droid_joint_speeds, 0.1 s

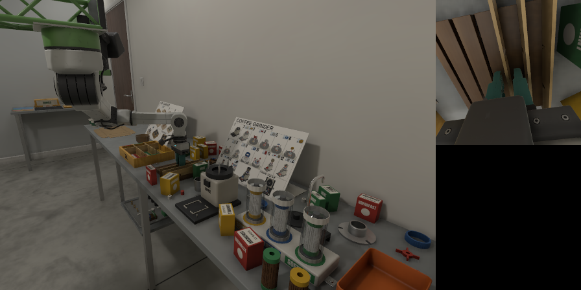R joints -75 67 97 102 -66 -89 -29, 728 132 44, 0 0 -100, 0 -100 0, 19. Torso joints 442. Base. Camera 228 -823 483, 58 76 -30, 80 -60 1

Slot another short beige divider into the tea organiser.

[0.00, 0.00, 0.00, 0.00, 0.00, 0.00, 0.00, 1.00, 0.000, 0.000, 0.000, 0.00]
